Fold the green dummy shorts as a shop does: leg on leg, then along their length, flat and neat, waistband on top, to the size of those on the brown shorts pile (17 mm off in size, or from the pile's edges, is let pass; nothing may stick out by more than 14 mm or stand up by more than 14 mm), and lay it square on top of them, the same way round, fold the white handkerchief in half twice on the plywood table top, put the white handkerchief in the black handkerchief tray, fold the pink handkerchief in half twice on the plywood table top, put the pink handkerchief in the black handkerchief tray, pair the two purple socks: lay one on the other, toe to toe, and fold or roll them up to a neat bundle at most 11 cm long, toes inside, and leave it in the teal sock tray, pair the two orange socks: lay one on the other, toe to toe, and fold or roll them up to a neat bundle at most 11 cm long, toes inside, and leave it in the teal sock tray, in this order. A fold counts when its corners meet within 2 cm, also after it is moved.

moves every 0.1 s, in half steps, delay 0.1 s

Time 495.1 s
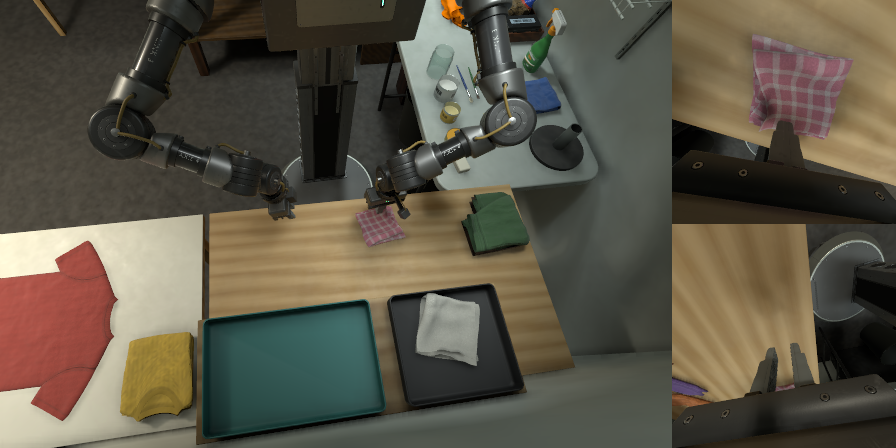C568 R476739355526597503487500599020e401648354 L542754365499600500404499472000e595653372

L524504506500500500500
L522502507
L520504507
L518506506
L511508503
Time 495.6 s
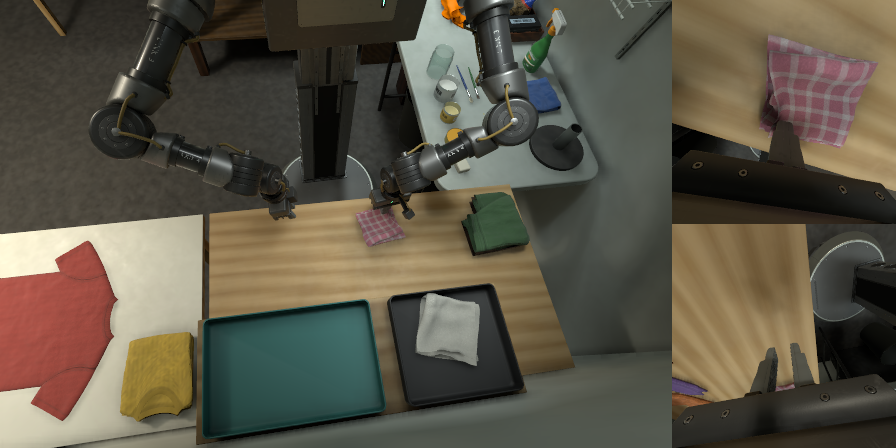C568 R476739355526597503487500599020e401648354 L547756366500600500404500472000e599654374

L502508501
L496506499
L491504498
L491504498
L495506497
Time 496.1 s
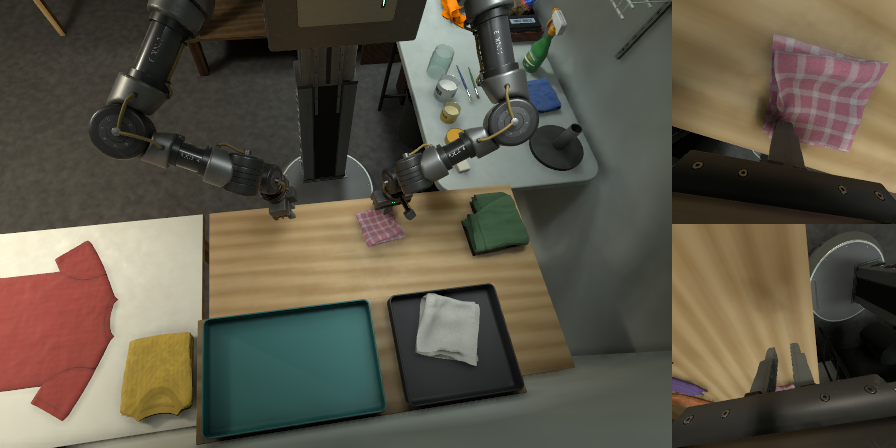C568 R476739355526597503487500599020e401648354 L548758366500600500404500472000e599655375

hold
L500500500
L500490500
L503478495
L512478482
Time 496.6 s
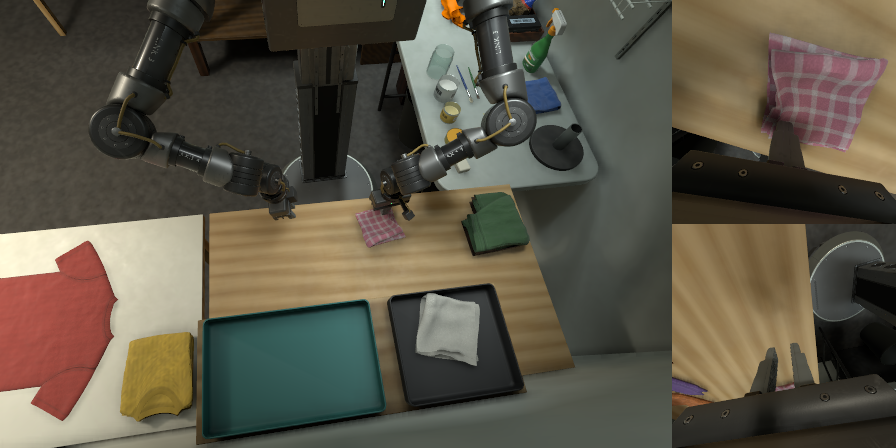C568 R476739355526597503487500599020e401648354 L547758366500600500404500472000e598655375

L521490470
L519512477
L511526487
L503522497
L500506500
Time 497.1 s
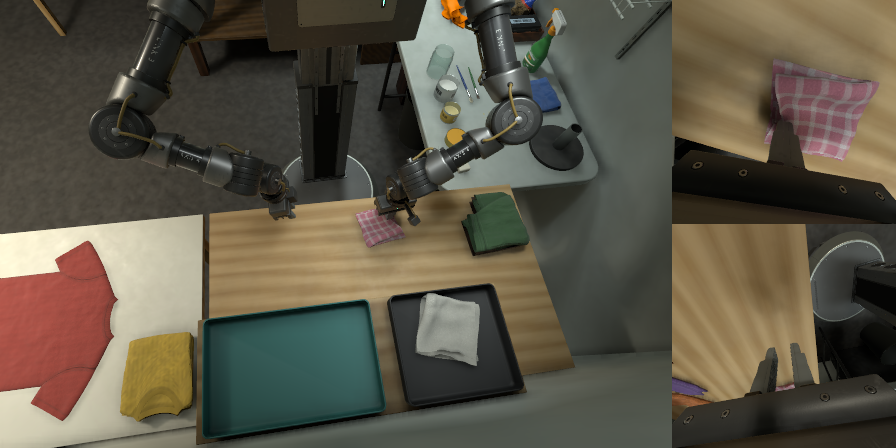C568 R476739355526597503487500599020e401648354 L551758361500600500404500472000e600654374

L500486502
L498474509
L487474528e500488494
L475490548
L478514545
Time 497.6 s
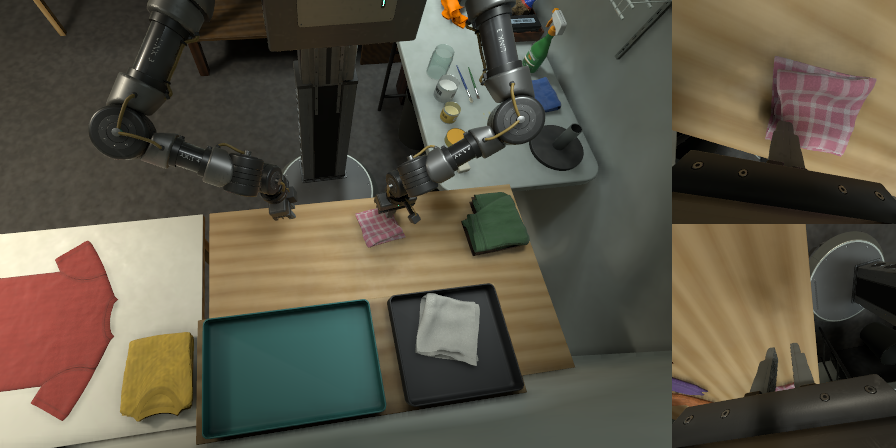C568 R476739355526597503487500599020e401648354 L550755363500600500404500472000e601653374

L492530525
L500526508
L502508500
L504480499
L506462499500500502510
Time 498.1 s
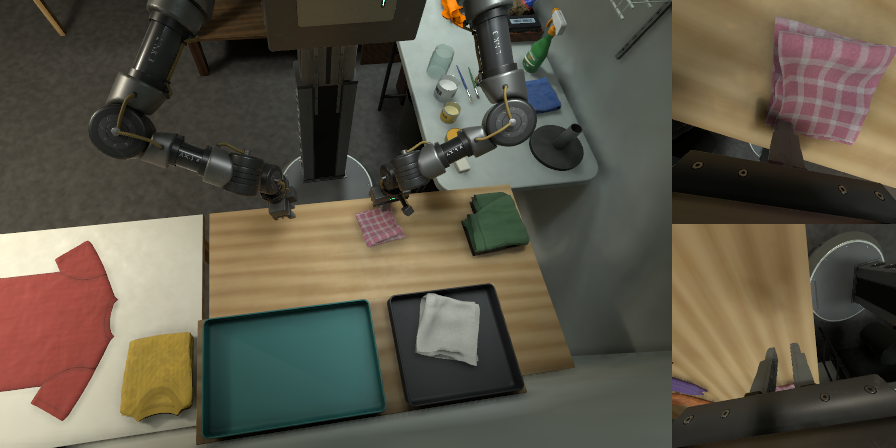C568 R476739355526597503487500599020e401648354 L547758370500600500404500472000e599656375

L510456498498500509509
L515466500496500516515
L521474501495500520500
L527476501493500522512
L535480501493500522500
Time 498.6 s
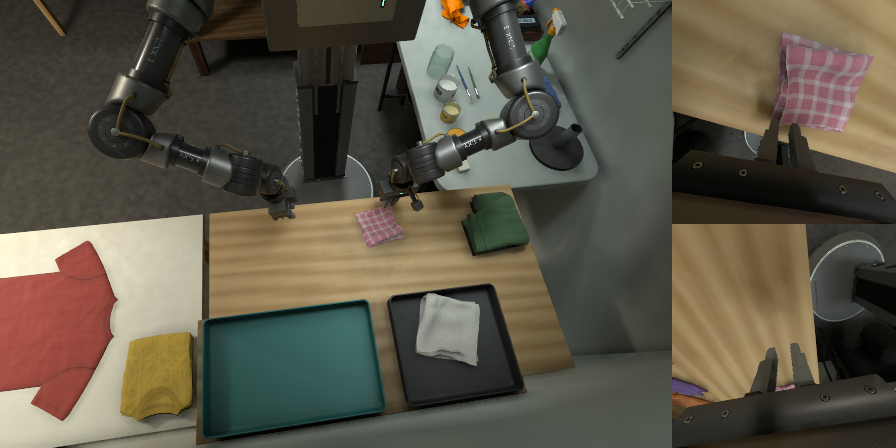C568 R476739355526597503487500599020e401648354 L550750369491600498404491473015e610651378

L540486502493500522507
L544490503493500522500
L546492503495500520500
L532496502495500514500
hold
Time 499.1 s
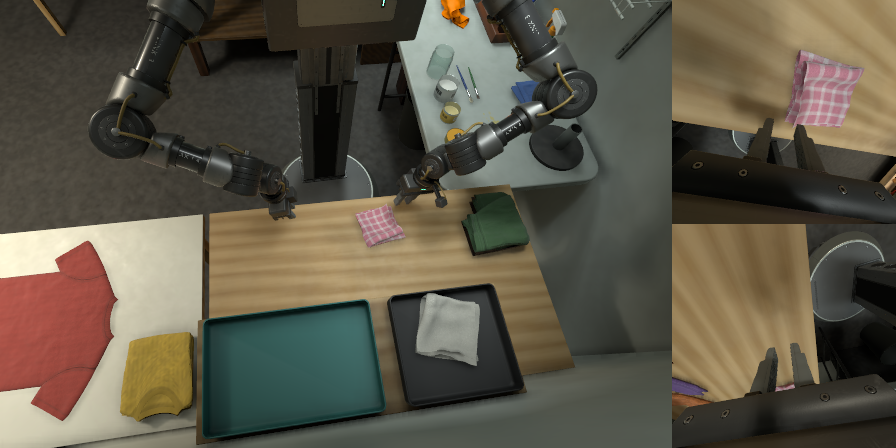C568 R476739355526597503487500599020e401648354 L560746370473596492408472474029e631648391

L500500500
hold
L500500500
B504500500
B517500500
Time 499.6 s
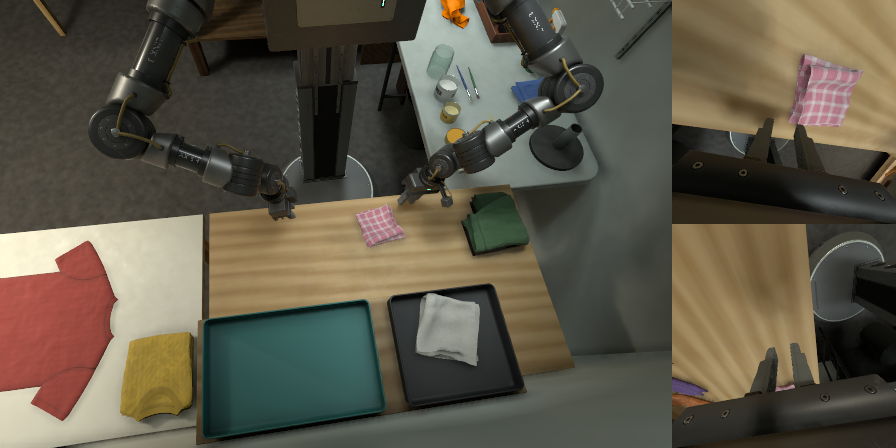C568 R476739355526597503487500599020e401648354 L562746370470595491409469474029e633648394

B532500500
B543500500
B546500500
B540500500
B526500500
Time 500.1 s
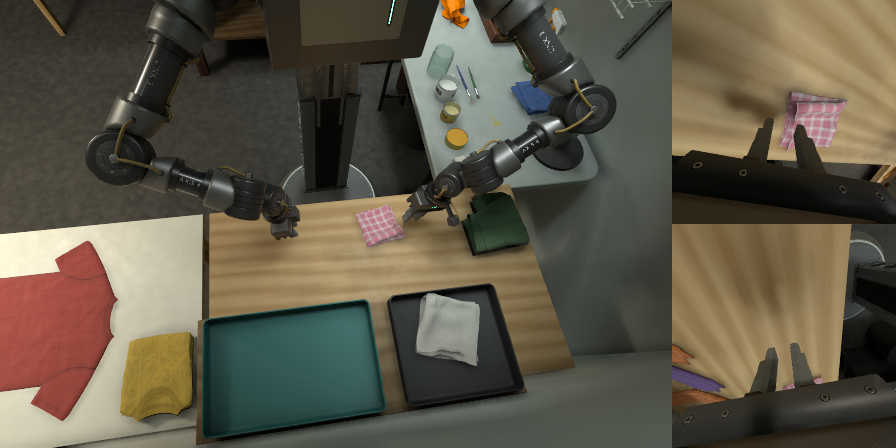C568 R479739338526597503487500599020e404648337 L565746353470595491409469474029e636648377

hold
hold
hold
hold
hold
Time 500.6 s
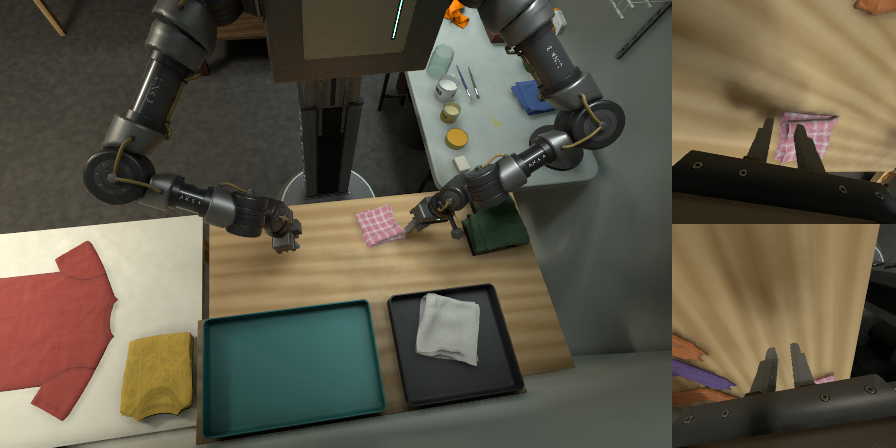C568 R480739333526597503487501599020e405648331 L566746348470595491408469474029e637648371

hold
hold
hold
hold
hold
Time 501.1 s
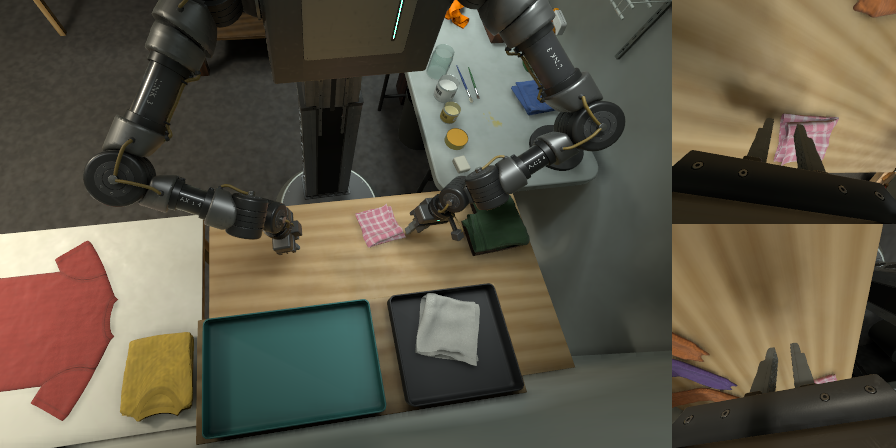C568 R480739332526597503487500599020e405648331 L566746346470595491409469474029e637648371

hold
L493500496506486499500
L484496496509472496500
L479494497511464495500
L479494499511462495503
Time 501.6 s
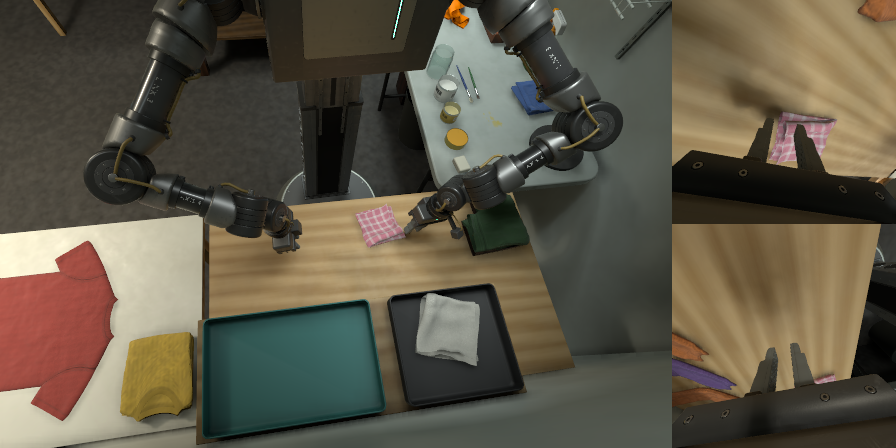C568 R480739332526597503487500599020e405648331 L564746346472596492411471465029e636649369

L481496499511462495500
L483498496511462495500
L483500496513464495500
L483500498513464495500
L481498497511464495500
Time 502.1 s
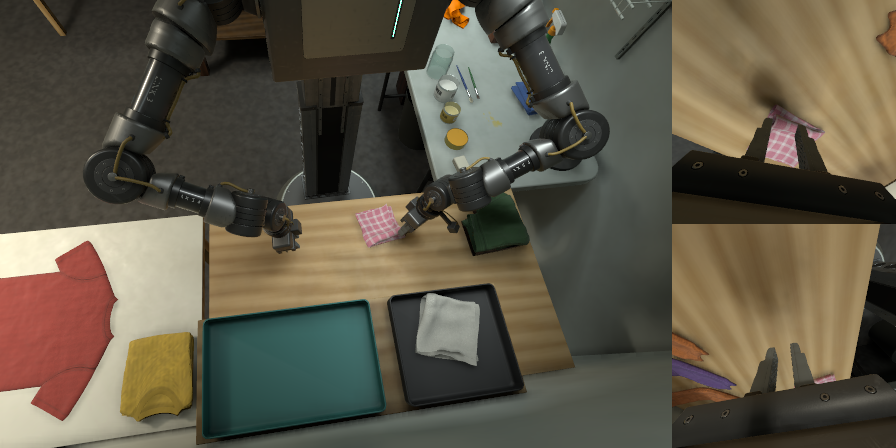C568 R480739332526597503487500599020e405648331 L560745346479598494426480435032e629651364

L481498499511462495500
L483500498511462493500
L485500498511464493503e467502477
L484500496509464496500e468502479
L484500496507462494500
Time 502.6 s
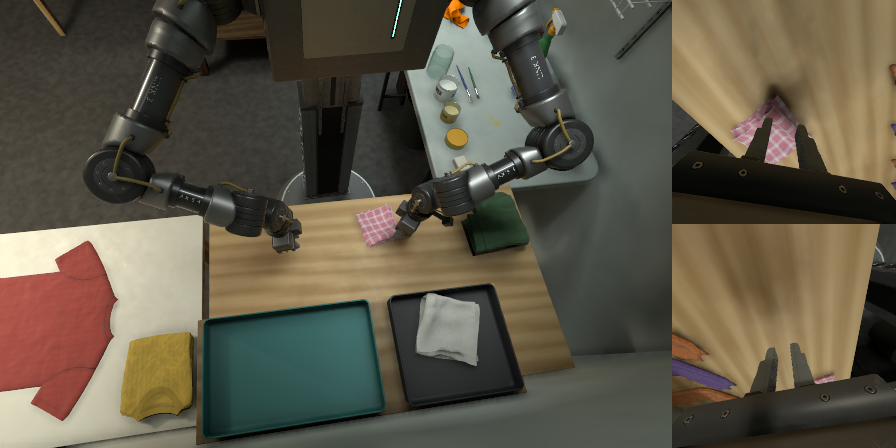C568 R480739332526597503487500599020e405648331 L555745345486599497450490414032e621653360

L483502496505462495500
L483502498505464495500
L483504498505464495500
L483504496504462493500
L483506496504462493500
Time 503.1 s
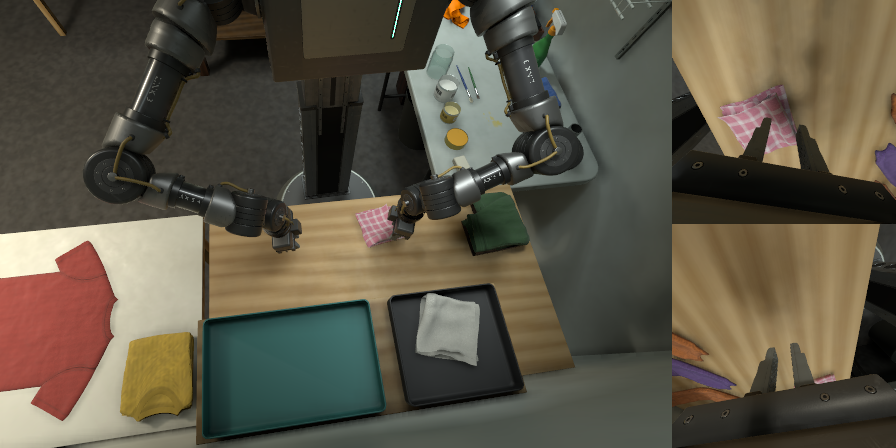C568 R480739332526597503487500599020e405648331 L551745344491600498480497402035e614655356

L485506498505462495500
L489508497505464495500
L489510499505464495500e470500487
L494512500504462493500e470490481
L496514499505464495500e474496486
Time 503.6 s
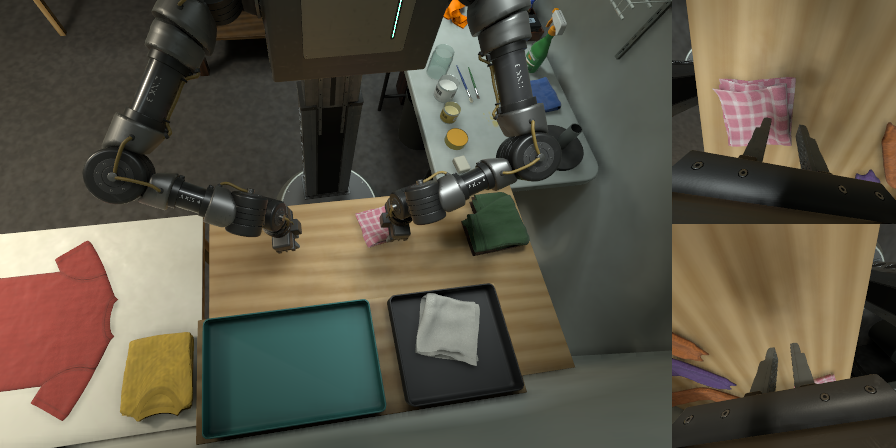C568 R480739332526597503487500599020e405648331 L548747344496600501513501401035e606657354

L498526499503478497500
L498538500
L500542502
L502538501
L500528500
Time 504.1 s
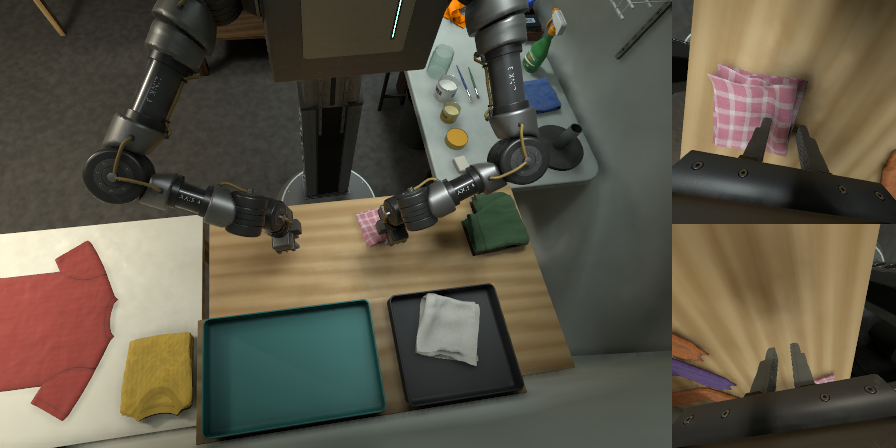C568 R480739332526597503487500599020e405648331 L547755344499600503529503404035e602660354

L500522500
L500512500
hold
L500506500
hold
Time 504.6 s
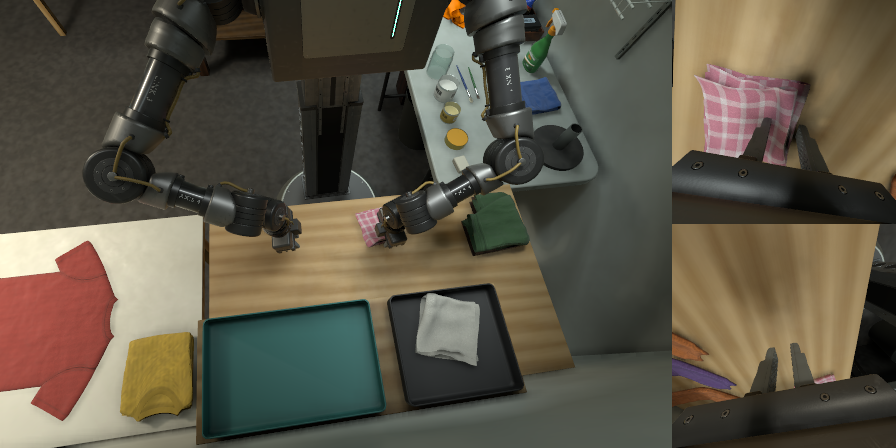C568 R480739332526597503487500599020e405648331 L547759343499600503529503404035e601662355

hold
L500506500500500498496
L499504502500500498492
hold
L499506504498500500490
L499506504
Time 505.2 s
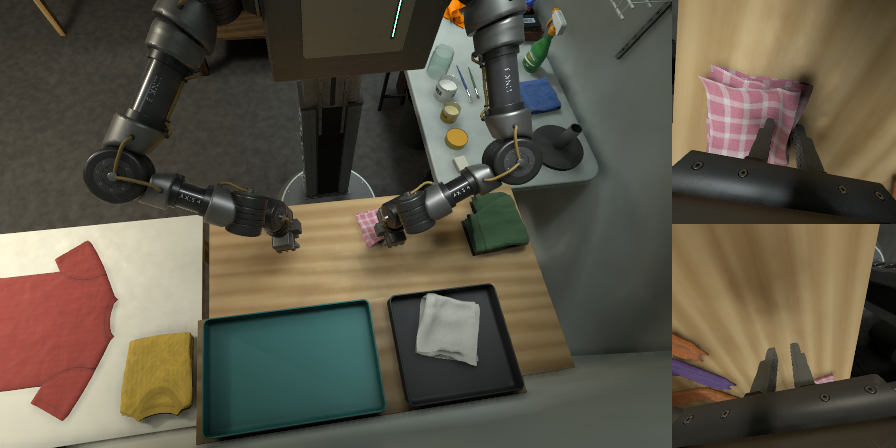C568 R480739332526597503487500599020e405648331 L547759344499600503529503404024e600662355

L500506506500498500496
L500506506
L500506506500500500495
L498506507
L500506506500500500496
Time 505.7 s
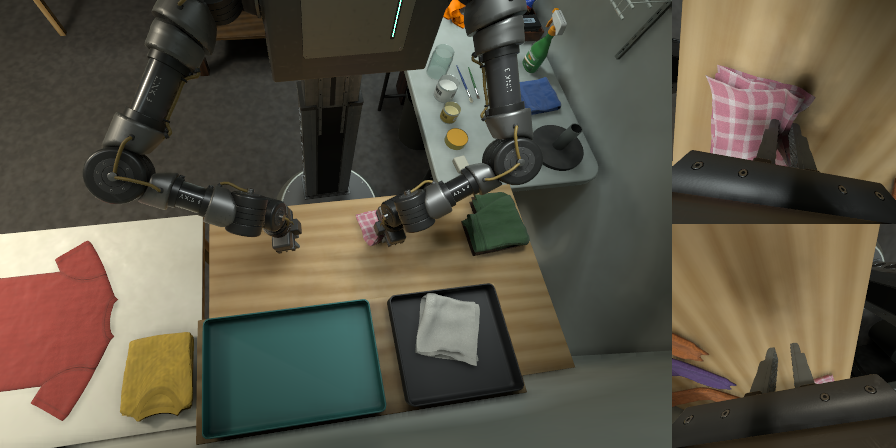C568 R480739332526597503487500599020e405648331 L546759345499600502530503405016e600662355

L498506509
L498506509500500500496
hold
L500506508500500500497
L498506509
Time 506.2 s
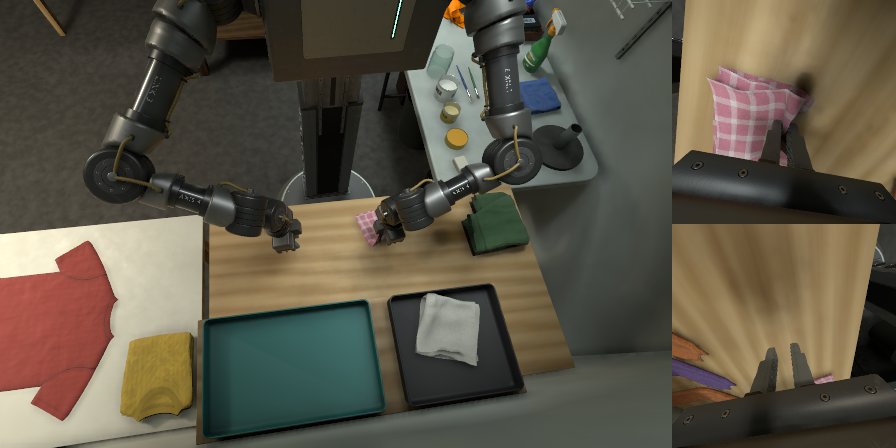C568 R480739332526597503487500599020e405648331 L546759346499600502530502405005e601663356

hold
L500506506
hold
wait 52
L500490502500502500500
L499472502498502499500
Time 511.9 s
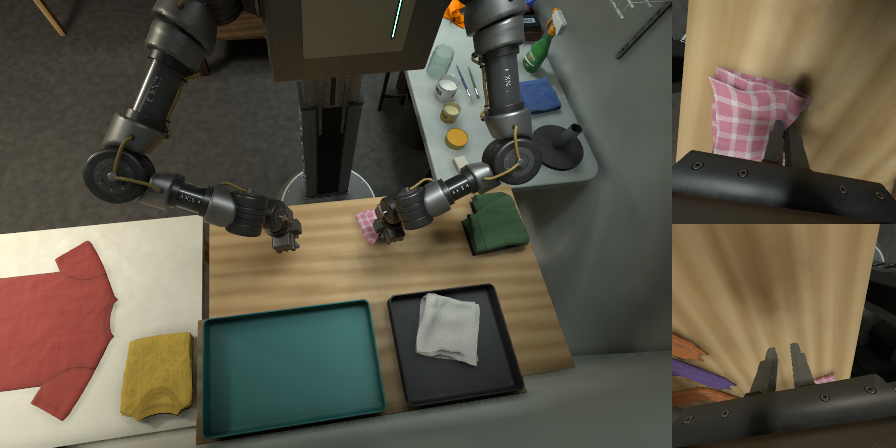C568 R480739332526597503487500599020e405648331 L546759346499600502530502405005e601663356

L496448507494500500495
L494434516494500500500e504460476
L495432520496500499500e497446466
L494442518495502497500e491442463
L495450514496502499500e487444466
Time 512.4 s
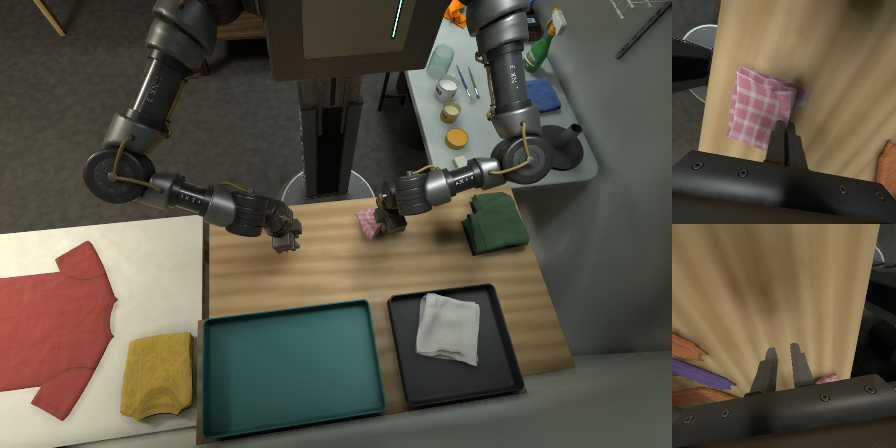C568 R480739332526597503487500599020e405648331 L545746349500600498529498404002e602656352

L498452509496504499500e488442468
L501452504496504499500e486440469
L502452500493504498500e482438470
L503452497491504498500e480438472
L505450495489504499500e484442477
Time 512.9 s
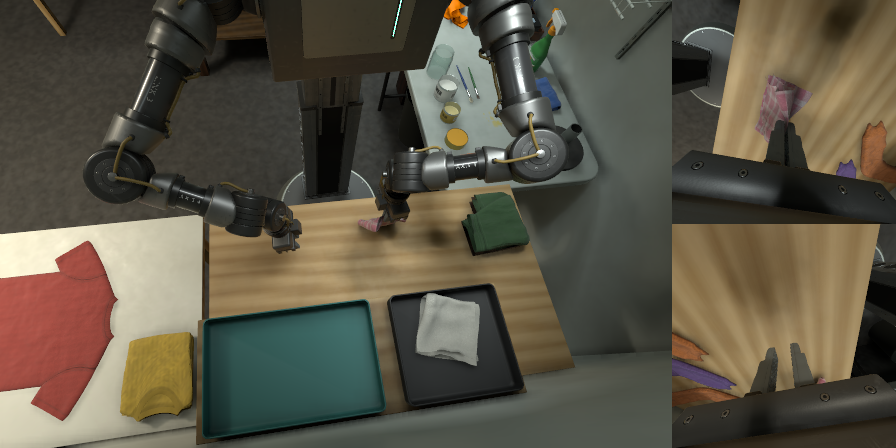C568 R480739332526597503487500599020e405648331 L544734351501600492527493404002e598641344

L508446490489504497500e484438477
L508444483487504497500e478430479
L511442477487504497500e483432484
L511444472487504497500e486432487
L510464481491504498500e490450492
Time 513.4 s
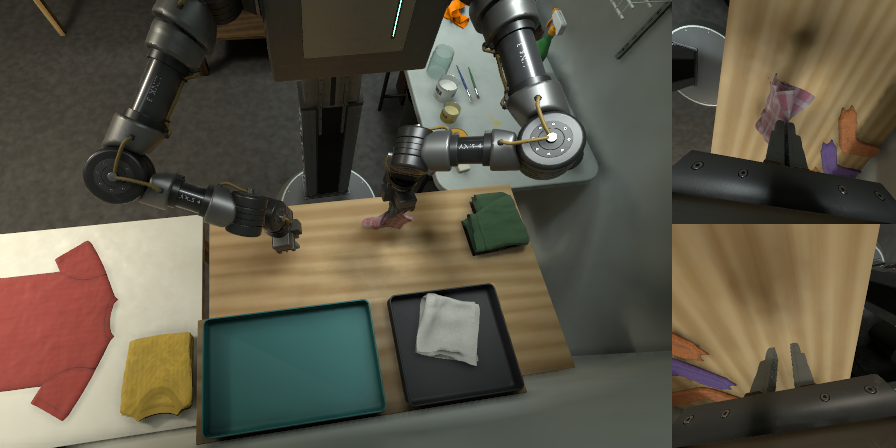C568 R480739332526597503487500599020e405648331 L546720347502598482523482404002e594624338

L504484491496502499500e495474495
hold
hold
hold
hold
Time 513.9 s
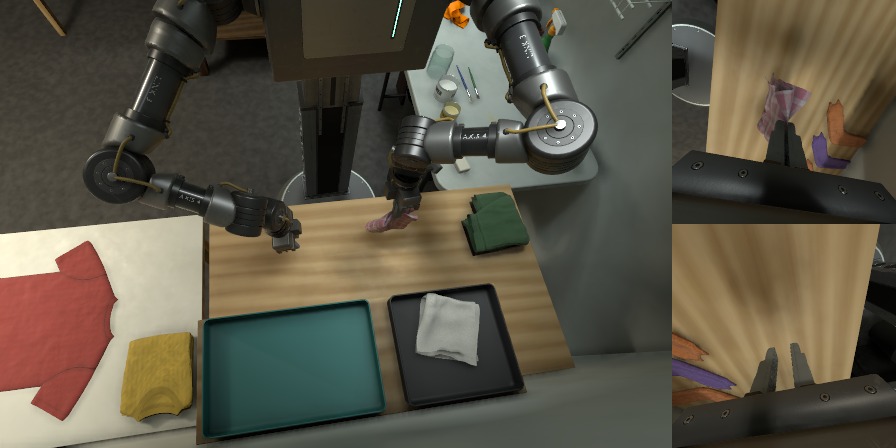C568 R480739332526597503487500599020e405648331 L547715345502597478521478405002e593618337

hold
hold
hold
hold
hold
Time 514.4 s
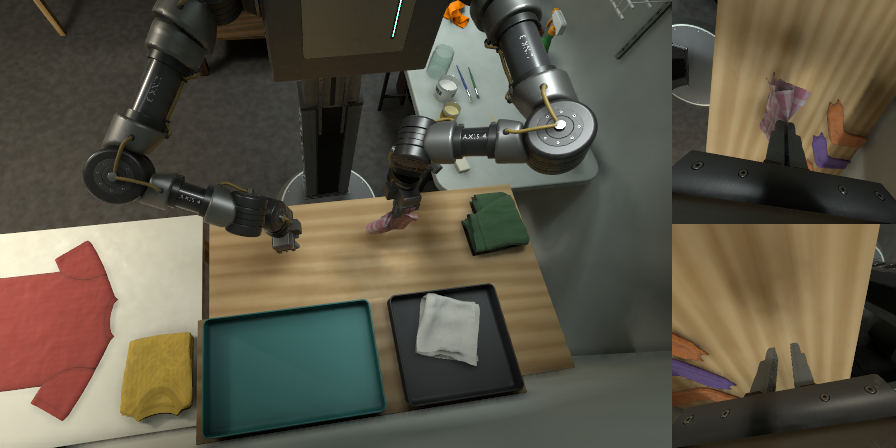C568 R480739332526597503487500599020e405648331 L547715345502597478521478405002e593618337

hold
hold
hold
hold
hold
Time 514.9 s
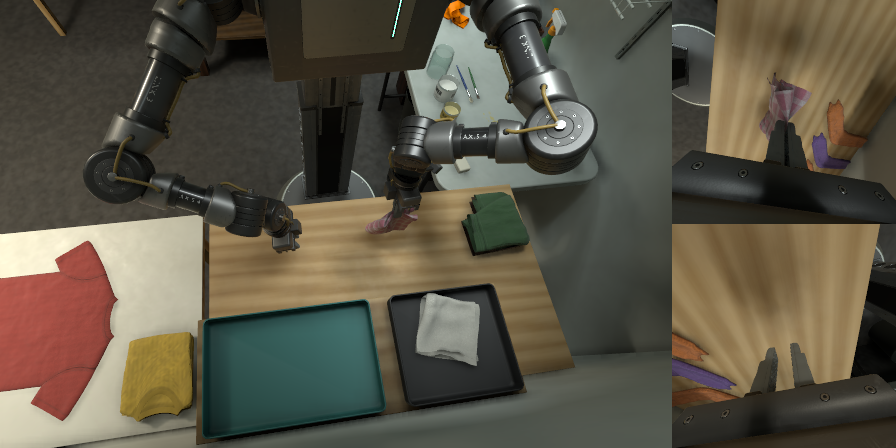C568 R480739332526597503487500599020e405648331 L547715345502598478521478405002e593618337

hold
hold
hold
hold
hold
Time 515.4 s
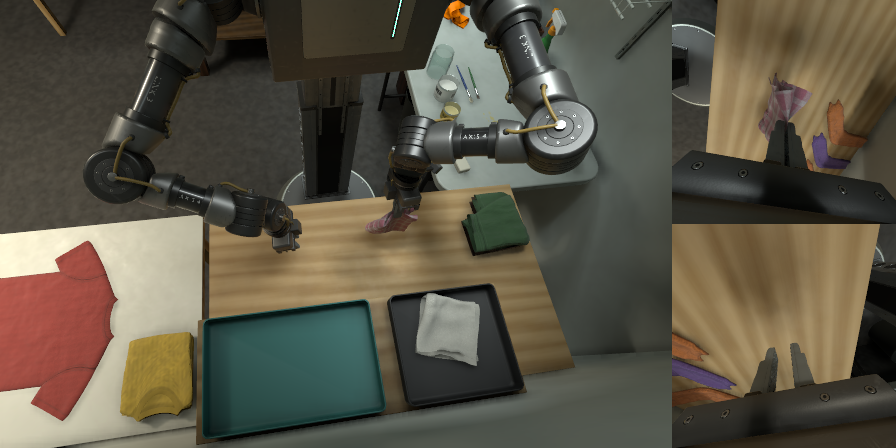C568 R480739332526597503487500599020e405648331 L547715345502598478521478405002e593618337

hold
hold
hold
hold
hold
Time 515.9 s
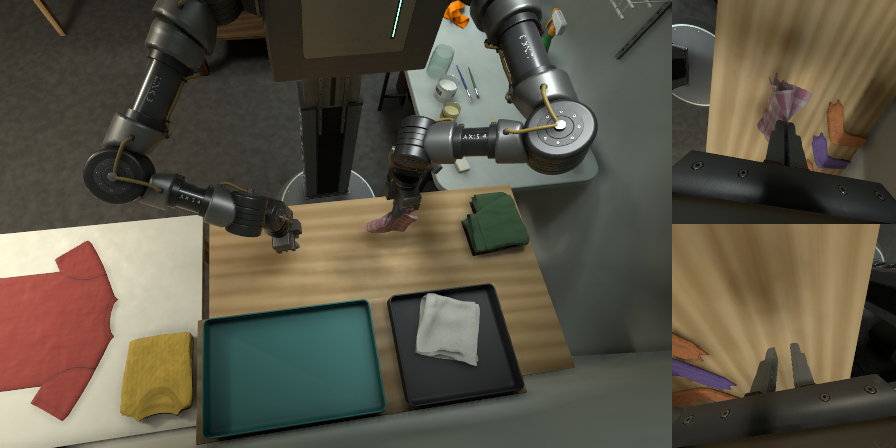C568 R480739332526597503487500599020e405648331 L547715345502598478521478405002e593618337

L502484493496500499500
L505466486491502498500
L508444475487502497500e482430492
L509430469484502496500e474408494
L509420465483504496500e477404500
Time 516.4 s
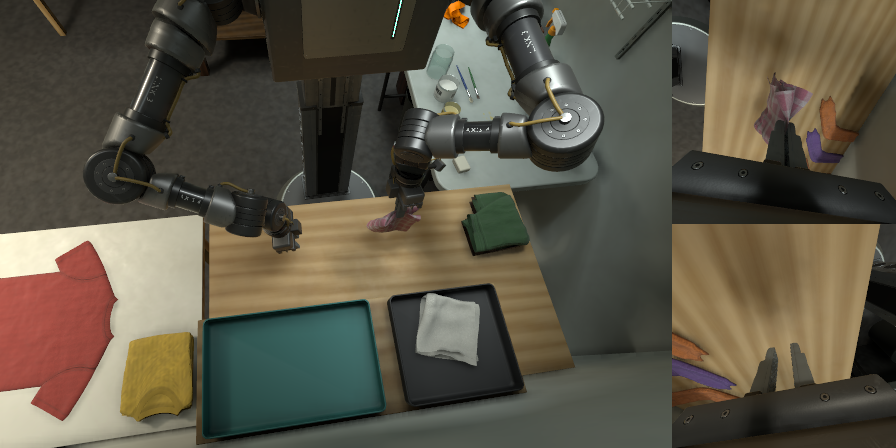C568 R480739332526597503487500599020e405648331 L548710342503596473521473406002e592612336

L511420464483504496500e485414506
L511420462483504496500e485406512
L510418460483502496500e484402517
L508420461483502496500e488414519
L509420463483502496500e497426521
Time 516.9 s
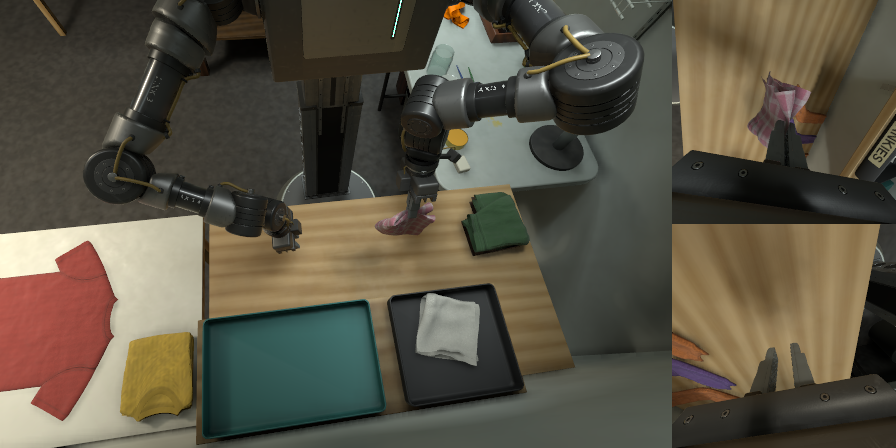C568 R480739332526597503487500599020e405648331 L551689333505591459517458411002e587587338

L508420461483502496500e502430524
L508420459483502496500
L508422459483502496500e504434530
L509422456483502496500e497424538
L508426452483502496500e501434537
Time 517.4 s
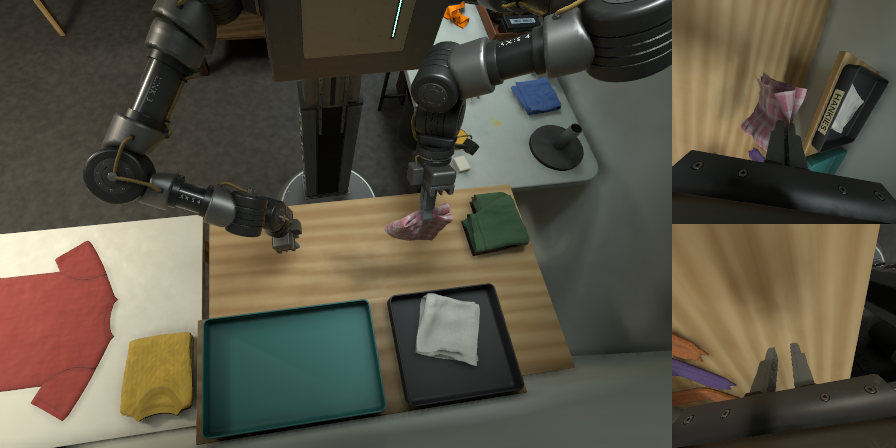C568 R480739332526597503487500599020e405648331 L552669323507583445514445418002e588569345

L508428450483502496500
L508430444484502496500
L509430440484500496500
L510434435485500498500
L509438432485502498500
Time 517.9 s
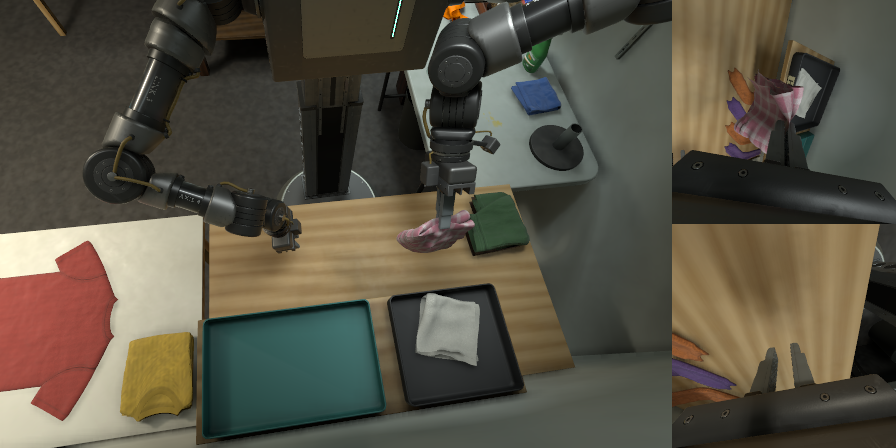C568 R480739332526597503487500599020e405648331 L554651309509575434511434426002e592557352

L510454427485502498500e523496509
L510468425485502498500e521516495
L513482420487500497500
L513492416489500499500
L514496412491500498500
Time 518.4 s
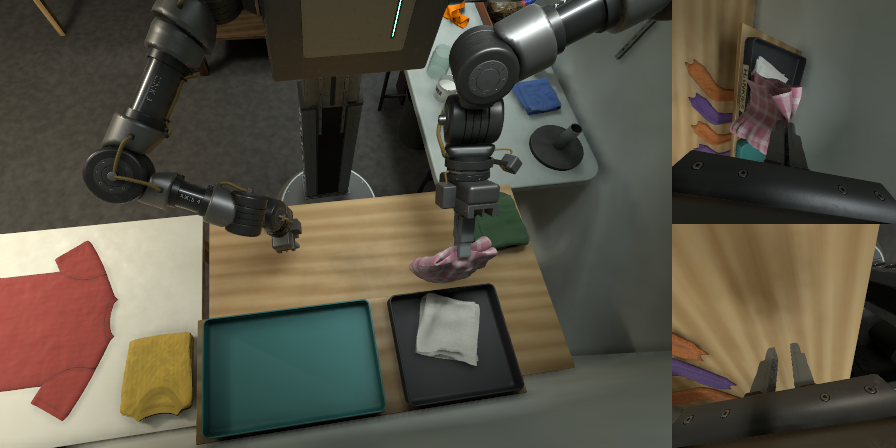C568 R480739332526597503487500599020e405648331 L557640291510567426509425434002e598558353

L514498410491500498500
L512502412492500500500
L511506415492500500500e499534482
L512514416494500500500e493534481
L510520419494502500500e488538478
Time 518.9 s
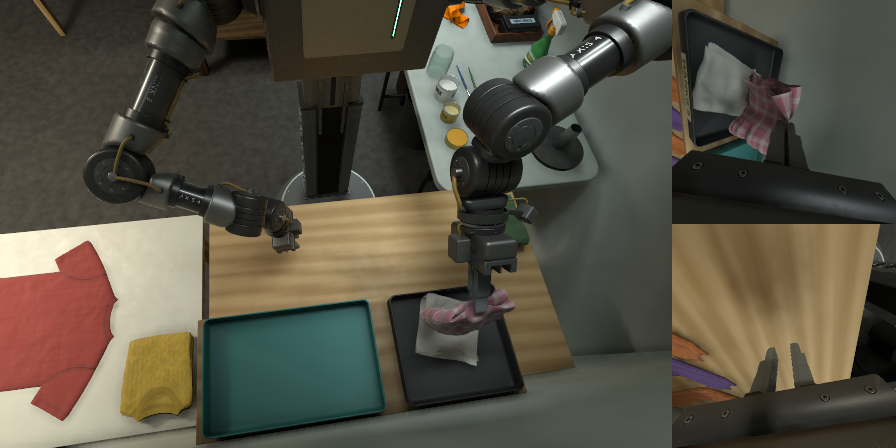C568 R480739332526597503487500599020e405648331 L560640269510562422508421439002e600568348

L507522432
L506518451496500499500
L504512474
hold
hold
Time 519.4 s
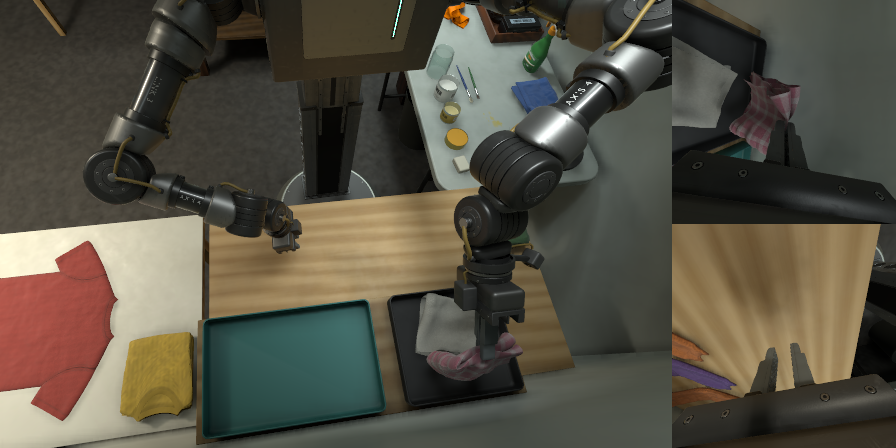C568 R480739332526597503487500599020e405648331 L562645253511559420508419442002e598575344

hold
hold
hold
hold
hold
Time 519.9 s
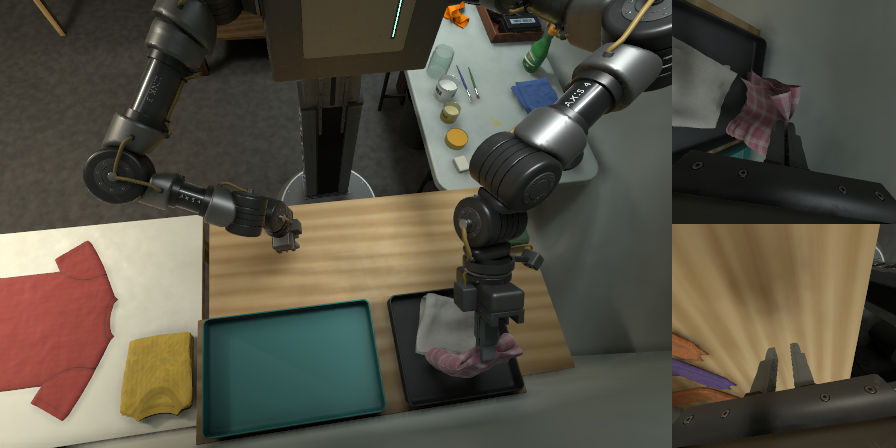C568 R480739332526597503487500599020e405648331 L562645253511559420508419442002e598575344

hold
hold
hold
hold
hold
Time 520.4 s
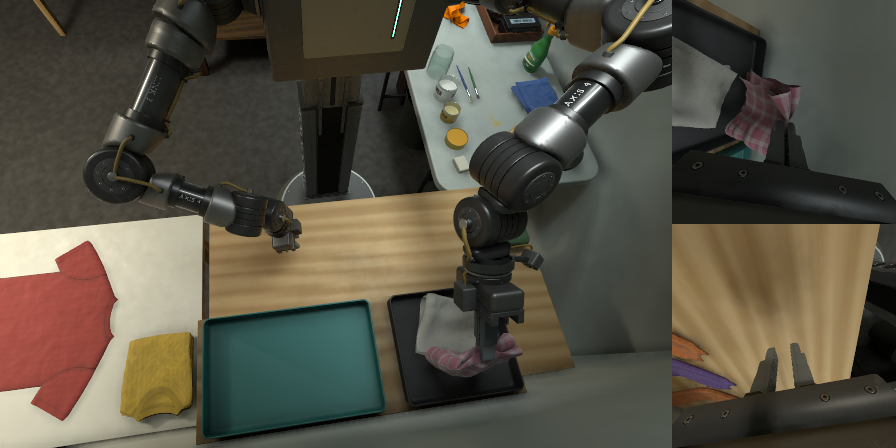C568 R480739332526597503487500599020e405648331 L562645253511559420508419442002e598575344

hold
hold
hold
L504500501496500501500
L512500499492500500500
L520504497487500497500
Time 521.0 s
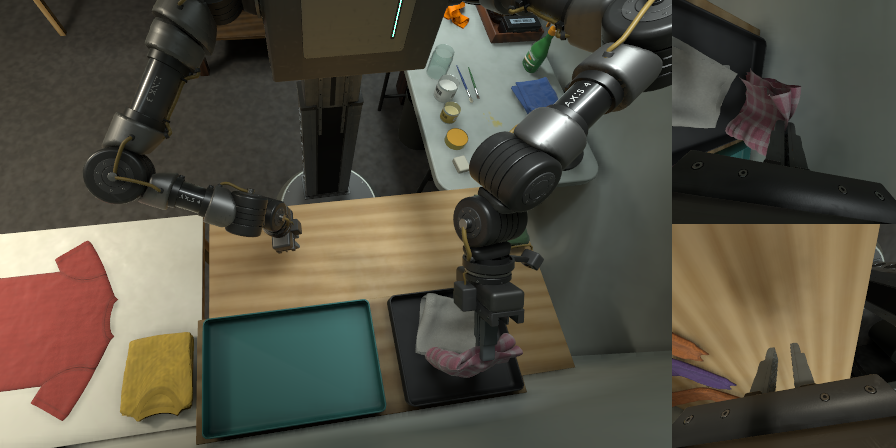C568 R480739332526597503487500599020e405648331 L562645253511558419508419442002e598575344

L526506495483500498500
L525508494481502497500
L521508493481502497500e529526501
L519514493481500497500e527534499
L516516492481500499500e526540497
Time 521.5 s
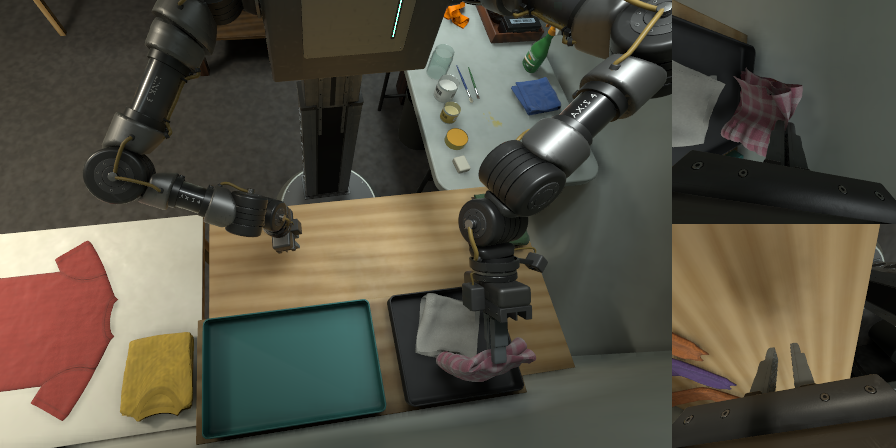C568 R480739332526597503487500599020e405648331 L567646252511546412506411454002e604579345

L516522490481500497500e526546497
L513522488481500497500e526550497
L512522491485500498500
L507518494489500499500
L501510498494500500500
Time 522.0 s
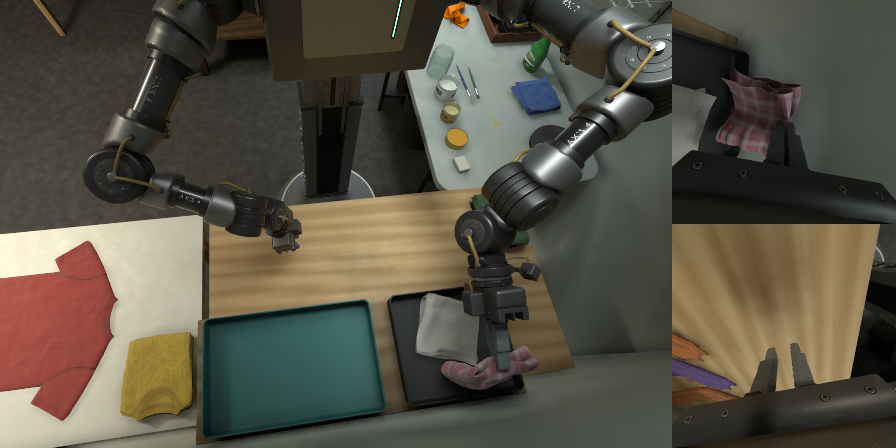C568 R480739332526597503487500599020e405648331 L571652249512532406504405468002e610590344

hold
hold
hold
hold
hold
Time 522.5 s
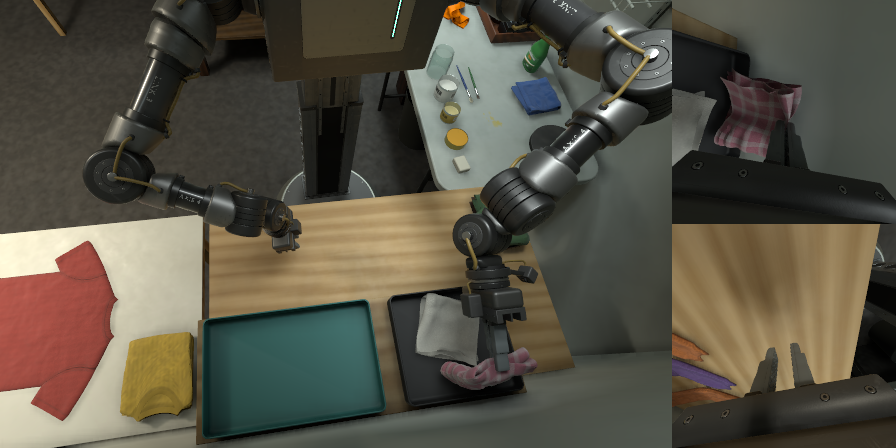C568 R480739332526597503487500599020e405648331 L571653249512530405504404471002e609591343

hold
L503508487e501516498
L505516478e505532497
L505524480e503534495
L504524493
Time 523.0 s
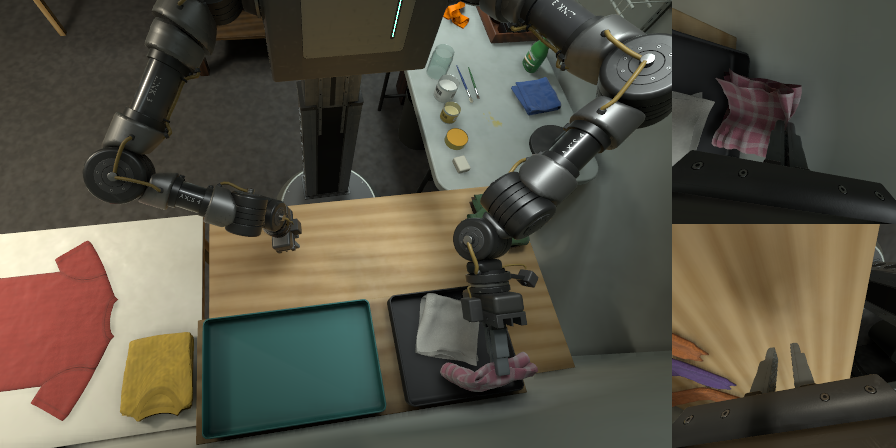C568 R480739332526597503487500599020e405648331 L572654247512530405504405471002e610594343

L500520515498500499500
L495514536496500499500
L492512550
L493512551
L496508532
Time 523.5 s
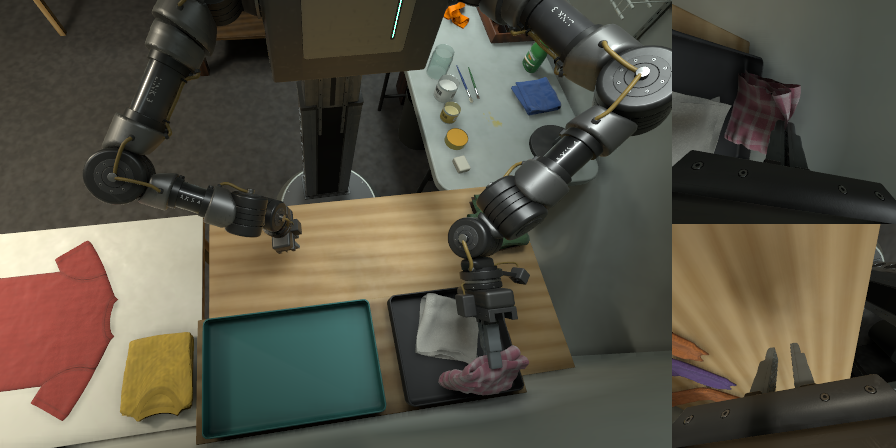C568 R480739332526597503487500599020e405648331 L571659251512528405504404472002e612598343

hold
hold
L500500500
hold
hold
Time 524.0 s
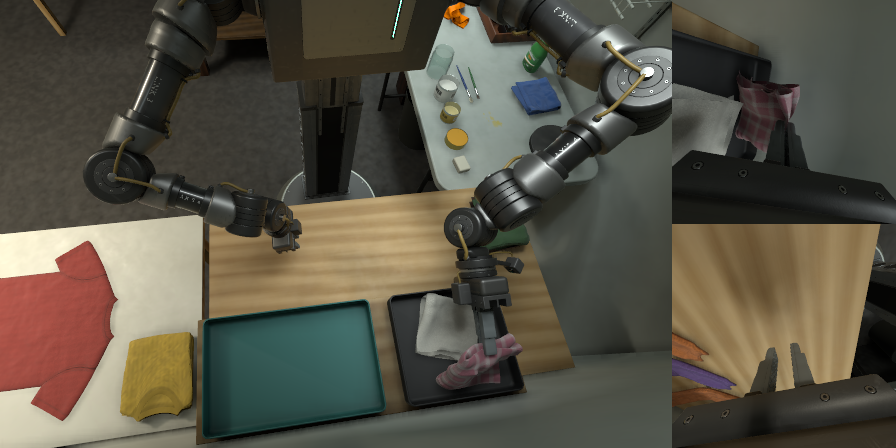C568 R480739332526597503487500599020e405648331 L571660255512528405504404472002e613598344

hold
hold
L497512513506500500500e502502501
L495524528515500502500e512510507
L493532537526500504500e516520504
